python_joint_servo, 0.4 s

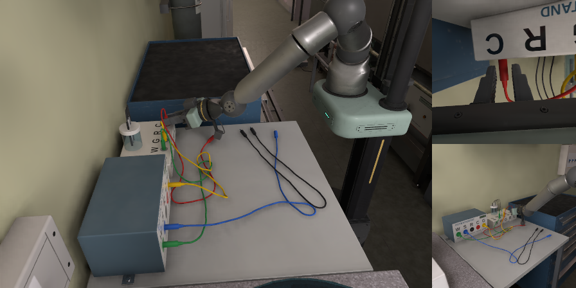R joints -61 57 -43 100 74 -26 164, 695 200 71, 89 -30 -34, 32 95 0, 20. Torso joints 534. Camera 589 1093 587, -4 -82 -57, -100 7 -3
arm.servo_j([-1.065, 0.998, -0.744, 1.753, 1.296, -0.457, 2.870])
arm.gripper.move(0.020)
torso.move(0.534)

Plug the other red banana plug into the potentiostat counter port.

arm.servo_j([-1.097, 0.964, -0.750, 1.788, 1.322, -0.464, 2.832])
